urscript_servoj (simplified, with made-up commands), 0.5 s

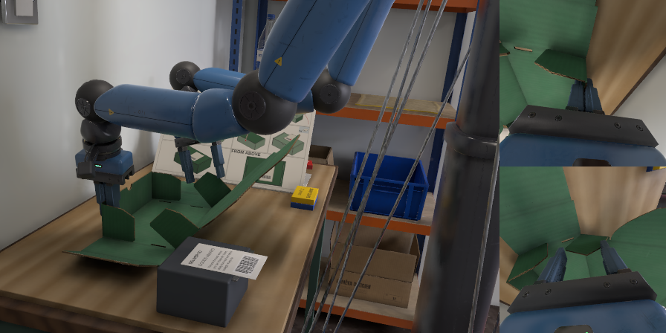R joints -8 9 88 13 -113 -77, 422 -117 91, -30 17 -94, -95 -1 31, 64. L joints -11 20 69 11 -87 -79, 548 84 62, 1 -19 -98, 100 1 1, 7. Torso joints 786. Base. Camera 85 901 437, 21 -93 -28, -97 -24 7
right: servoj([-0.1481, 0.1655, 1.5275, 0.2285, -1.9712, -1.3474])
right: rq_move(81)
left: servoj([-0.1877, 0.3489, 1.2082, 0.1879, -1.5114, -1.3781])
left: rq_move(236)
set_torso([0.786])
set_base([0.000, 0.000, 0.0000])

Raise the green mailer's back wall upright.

right: servoj([-0.1094, 0.1094, 1.6257, 0.2476, -1.7261, -1.4330])
right: rq_move(86)
left: servoj([-0.1881, 0.3518, 1.1806, 0.1889, -1.4957, -1.3836])
left: rq_move(255)
set_base([0.000, 0.000, 0.0001])
